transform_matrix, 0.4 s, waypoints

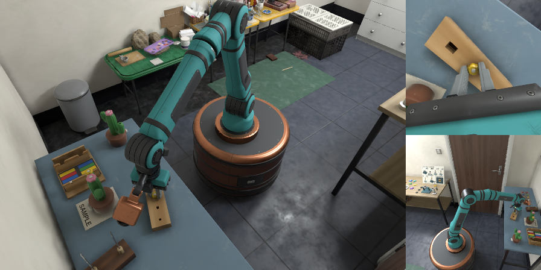R 818 94 40, 0 0 -100, -38 93 0, 22. Base. Camera 1120 507 836, -56 -40 -72, -58 81 0
matrix: -0.926 -0.379 -0.003 0.818 -0.379 0.926 0.000 0.094 0.002 0.001 -1.000 0.040; gripper: 0.022
base: 0.000 0.000 0.000

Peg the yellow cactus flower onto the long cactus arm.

matrix: -0.926 -0.377 -0.002 0.818 -0.377 0.926 0.002 0.094 0.001 0.003 -1.000 0.053; gripper: 0.000
